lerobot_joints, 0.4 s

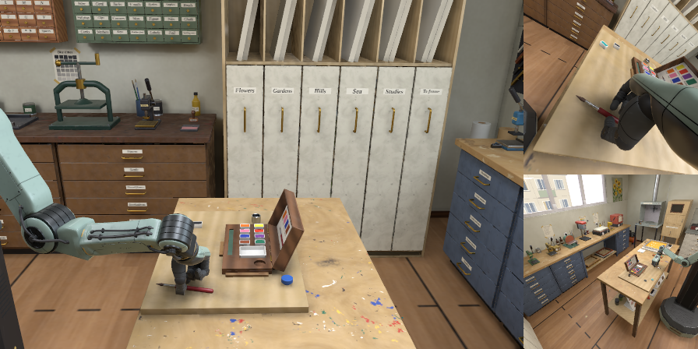R joints 109 24 80 38 -106 -84, 35 -508 27, 1 5 -100, 97 -23 0, 7, tips 23 38 129, 24 75 130, 8 53 89, -13 48 80. Torso joints 714. Base. Camera -943 -662 713, 94 -4 -35, -4 -100 1
{"j1.pos": 108.5, "j2.pos": 23.9, "j3.pos": 79.6, "j4.pos": 38.1, "j5.pos": -106.5, "j6.pos": -84.2, "grip.pos": 6, "thumb_x.pos": 22.5, "thumb_y.pos": 38.1, "thumb_z.pos": 129.0, "index_x.pos": 24.2, "index_y.pos": 75.0, "index_z.pos": 129.9, "middle_x.pos": 8.0, "middle_y.pos": 52.6, "middle_z.pos": 89.2, "ring_x.pos": -13.4, "ring_y.pos": 48.4, "ring_z.pos": 79.6, "t1.pos": 714.0, "forward.pos": 0.0, "left.pos": 0.0, "turn_left.pos": 0.0}

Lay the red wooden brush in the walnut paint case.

{"j1.pos": 108.6, "j2.pos": 23.2, "j3.pos": 79.8, "j4.pos": 38.0, "j5.pos": -106.1, "j6.pos": -84.7, "grip.pos": 0, "thumb_x.pos": 22.5, "thumb_y.pos": 44.0, "thumb_z.pos": 129.0, "index_x.pos": 24.7, "index_y.pos": 68.0, "index_z.pos": 130.8, "middle_x.pos": 7.9, "middle_y.pos": 52.7, "middle_z.pos": 89.7, "ring_x.pos": -13.3, "ring_y.pos": 48.4, "ring_z.pos": 79.7, "t1.pos": 714.0, "forward.pos": -0.1, "left.pos": 0.0, "turn_left.pos": 0.0}
